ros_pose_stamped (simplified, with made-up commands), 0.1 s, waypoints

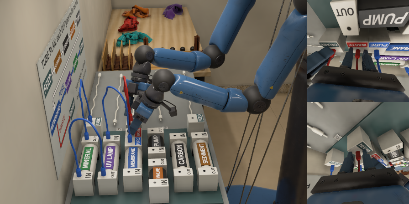R 612 5 96, 31 39 -87, -77 64 1, 29. L 622 101 96, 45 -21 -87, 42 91 0, 29. Base. Camera 770 1288 848, -16 -86 -48, -98 20 -3
right_pose: {position: {x: 0.6120, y: 0.0055, z: 0.0959}, orientation: {x: -0.409, y: 0.875, z: 0.112, w: 0.232}}
right_gripper: {position: 0.0294}
left_pose: {position: {x: 0.6221, y: 0.1008, z: 0.0958}, orientation: {x: 0.210, y: 0.943, z: -0.056, w: 0.253}}
left_gripper: {position: 0.0294}
base: {forward: 0.0000, left: 0.0000, turn_left: 0.000}

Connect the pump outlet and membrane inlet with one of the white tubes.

right_pose: {position: {x: 0.6051, y: -0.0033, z: 0.1009}, orientation: {x: -0.409, y: 0.876, z: 0.110, w: 0.231}}
left_pose: {position: {x: 0.6123, y: 0.1027, z: 0.1008}, orientation: {x: 0.209, y: 0.943, z: -0.060, w: 0.250}}
base: {forward: -0.0004, left: 0.0000, turn_left: 0.000}
